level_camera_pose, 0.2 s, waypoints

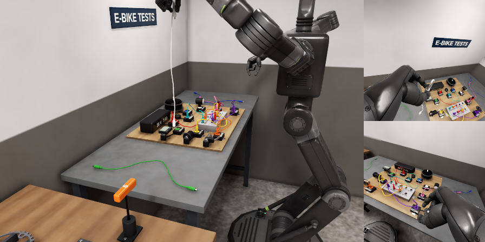R 422 336 1685, -15 89 -43, -95 0 32, 11, tips 15 29 125, 15 65 126, 6 44 74, -10 41 66, -21 39 60. L -29 -25 1083, 26 71 66, 93 0 -37, 2, tips 15 -35 124, 16 -58 126, 7 -45 63, -10 -43 56, -22 -42 51. Base. Camera 1421, -1 35 94, 100 2 0
R606584671485589457405500532011t500500500i500500500m500500500r500500500l500500500 L493494521526571566593500463002t500500500i500500500m500500500r500500500l500500500 B500500500

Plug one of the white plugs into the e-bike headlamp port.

Rt501500499i500500499m500500499l501499499 L493494521526571566593500463000t501492498i501509497m500500501 B501499500
